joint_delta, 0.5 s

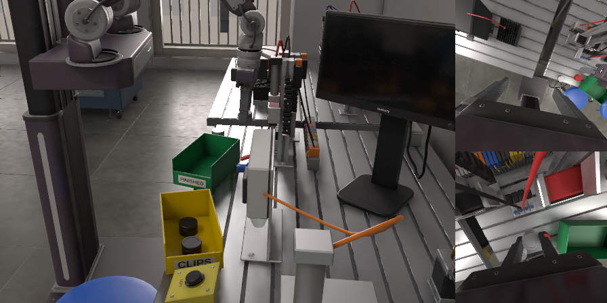R joints -4 48 94 1 40 14, 461 -154 100, -6 1 -100, -17 -99 0, 39. L joints -13 15 101 0 65 13, 399 111 306, 0 0 -100, 0 -100 0, 110. Torso joints 730. Camera 426 -1397 569, -1 91 -43, 100 1 0

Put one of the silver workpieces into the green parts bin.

R616452601495449432462
